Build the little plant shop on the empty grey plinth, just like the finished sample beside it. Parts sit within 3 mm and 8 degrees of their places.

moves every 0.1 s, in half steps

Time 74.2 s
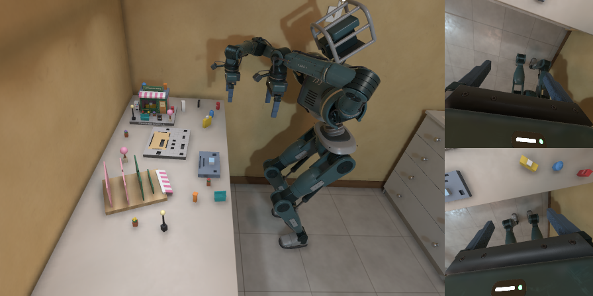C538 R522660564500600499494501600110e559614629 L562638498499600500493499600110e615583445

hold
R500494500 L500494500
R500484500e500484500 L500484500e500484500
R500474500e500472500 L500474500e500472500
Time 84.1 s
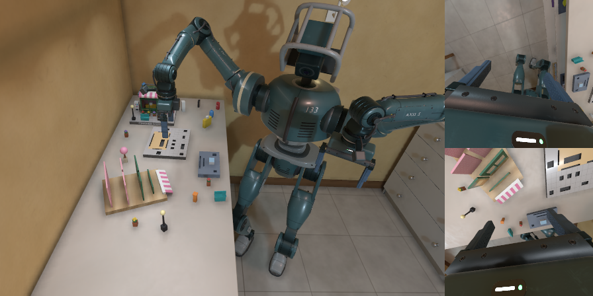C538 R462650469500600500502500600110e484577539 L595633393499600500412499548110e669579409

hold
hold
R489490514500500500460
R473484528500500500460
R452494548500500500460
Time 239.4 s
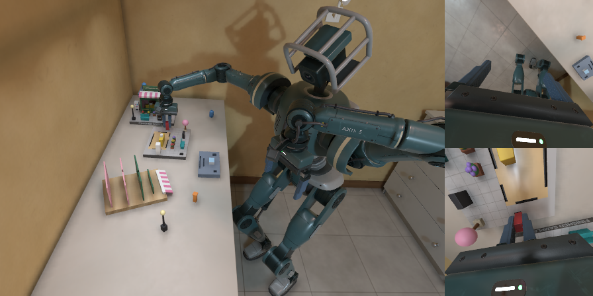C538 R446704556501600501400501500015e515635580 L553633384499600500447500585110e625579362

hold
hold
hold
hold
R500500500
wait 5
R500502500
R502502500
hold
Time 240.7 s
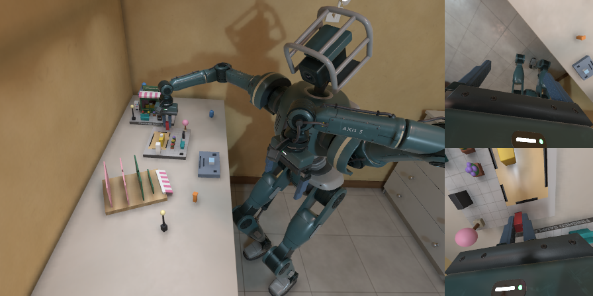C538 R446704556501600501400501500015e515635580 L553633384499600500447499585110e625578362

hold
R500502502502502499500
R500504502
R500506502500500500500
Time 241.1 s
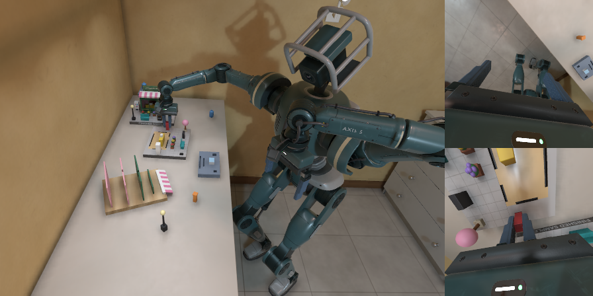C538 R446704556501600502400501501015e514636580 L553633384499600500447499585110e625578362

R500508502
R500512502
R500516502
R500522502
R498502501
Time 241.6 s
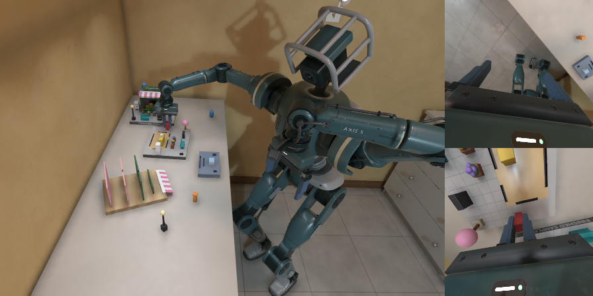C538 R446704556501600501400501501015e514635580 L554633384499600500447499585110e625578362

R500502502
hold
hold
hold
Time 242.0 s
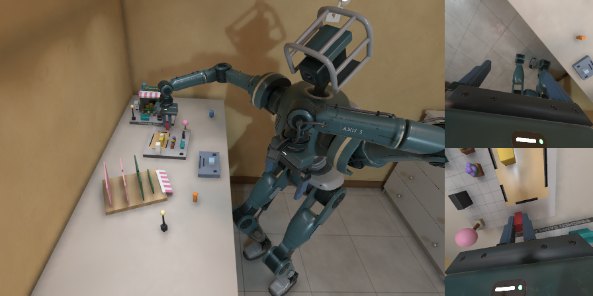C538 R446704556501600501400501500015e514635580 L553633384499600500447499585110e625579362

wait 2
R500506502
R500510502
R500512502
R500516502
R500520502
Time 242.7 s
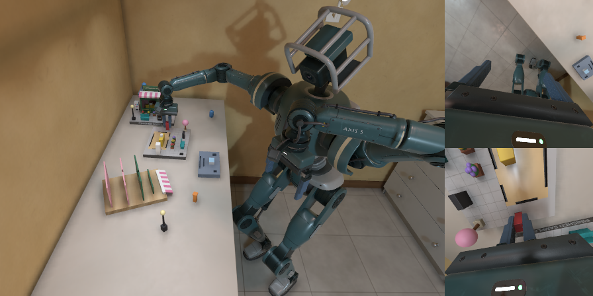C538 R446704556501600502400501501015e514635580 L554633384499600500447499585110e625578362

R500524502
R498502501
R500502502
hold
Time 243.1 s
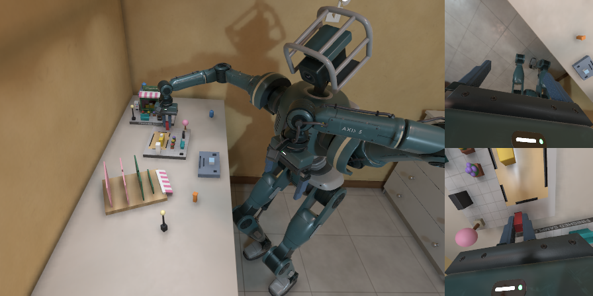C538 R446704556501600501400501501015e514636580 L553633384499600500447499585110e625579362

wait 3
R500504502
R500506502
R500510502
R500514502
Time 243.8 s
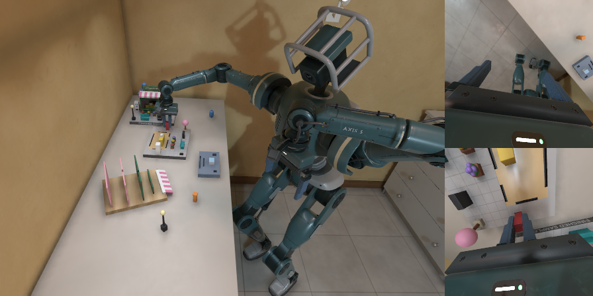C538 R446704556501600501400501501015e514635580 L554633384499600500447499585110e625578362

R500516502
R500522502
R500524502
R498502501
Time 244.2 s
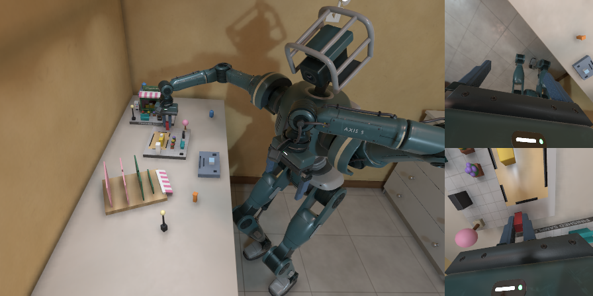C538 R446704556501600502400501501015e514636580 L554633384499600500447499585110e625578362

R500502502
hold
hold
hold
hold
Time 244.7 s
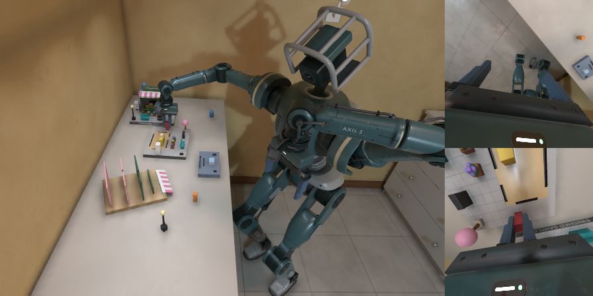C538 R446704556501600501400501500015e514635580 L553633384499600500447499585110e625579362

R500486502
R503472505
R521464517
R541470536
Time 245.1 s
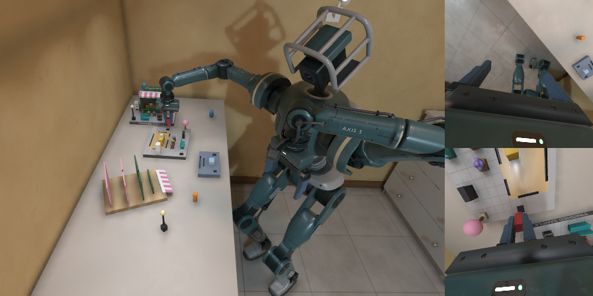C538 R449699559501600502400501500015e516631582 L553633384499600500447499585110e625578362

R555482552
R562498558
R557516555
R543532543
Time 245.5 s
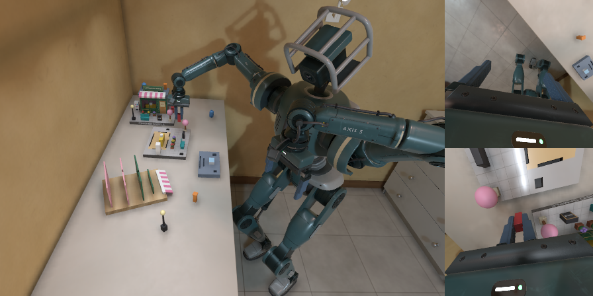C538 R461700570501600502400501500015e525613585 L553633384499600500447499585110e625578362

R524540522
R509536506
R502522500
R500508500
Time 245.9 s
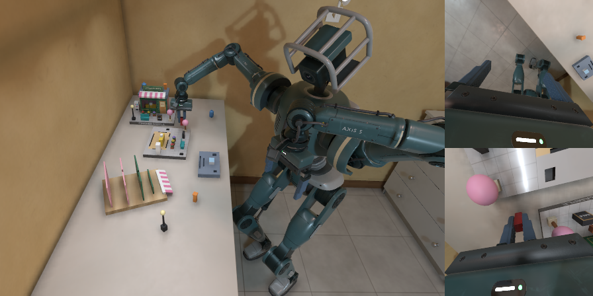C538 R463706572501600501400501500015e525613585 L553633384499600500447499585110e625578362

R498500500500502500500
hold
R500500500
hold
R500504500
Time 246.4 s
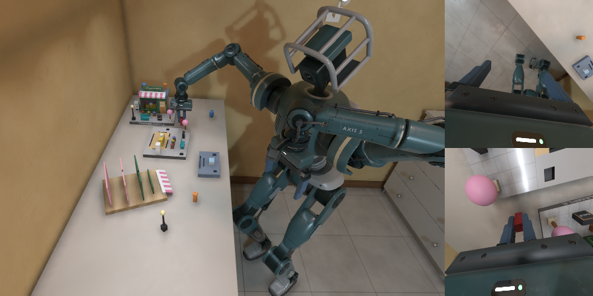C538 R463706572501600501400501501015e525613585 L553633384499600500447499585110e625578362

R500506498
R500508498500498500500
R500508498
R500506498
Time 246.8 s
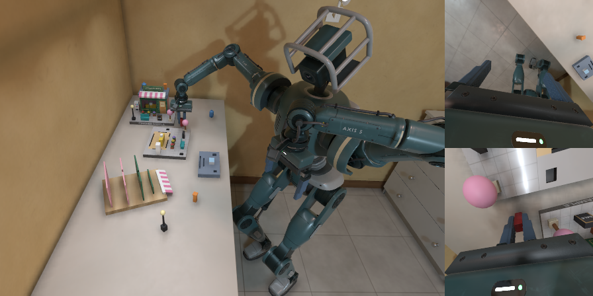C538 R463707572501600501400501500015e525614585 L553633384499600500447499585110e625578362

R500506500
hold
R498504500
R498504500
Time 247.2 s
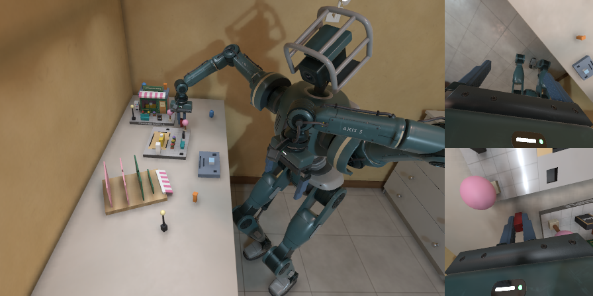C538 R463708571501600501400501500015e524614585 L553633384499600500447499585110e625578362

R500506500
hold
R500500500
hold
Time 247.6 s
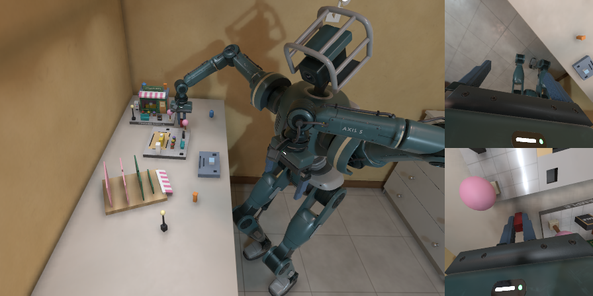C538 R463708571501600501400501500015e524614585 L553633384499600500447499585110e625578362

hold
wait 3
R500500500500500500514
hold
hold
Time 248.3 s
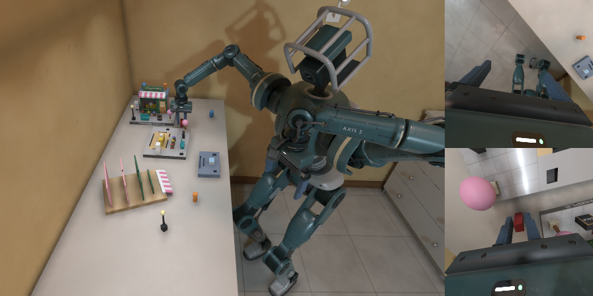C538 R463708571501600501400501500029e524614585 L553633384499600500447499585110e625578362

hold
hold
hold
R500476500
R500450502500500500507
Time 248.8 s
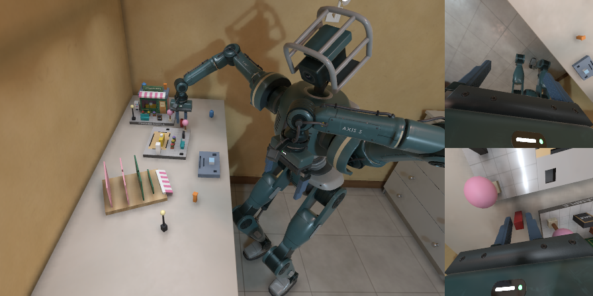C538 R463705571501600501400501500029e525613585 L553633384499600500447500585110e625578362

R501440502
R502448500
R500478500
R500510500
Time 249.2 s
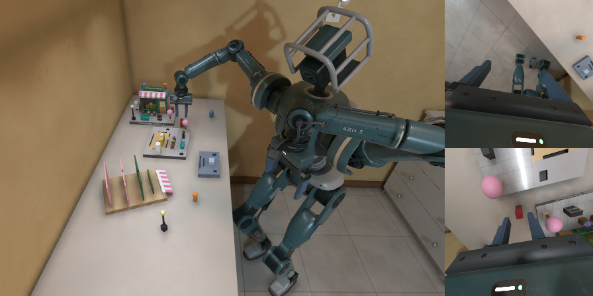C538 R463697572501600501400501500036e528609586 L553633384499600500447499585110e625578362

R500518500
hold
R500500500502500500500
hold
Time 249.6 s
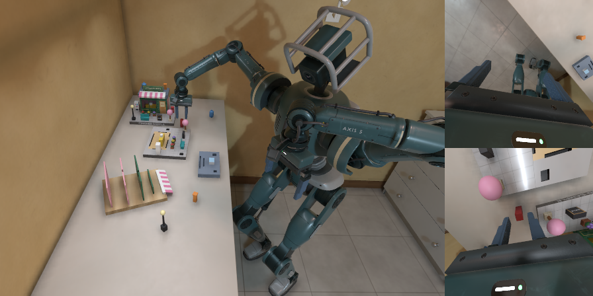C538 R463699572501600502400501500036e527610586 L553633384499600500447499585110e625578362

hold
R500520500500504500500
R498538500500508500500
R498540500500508500500
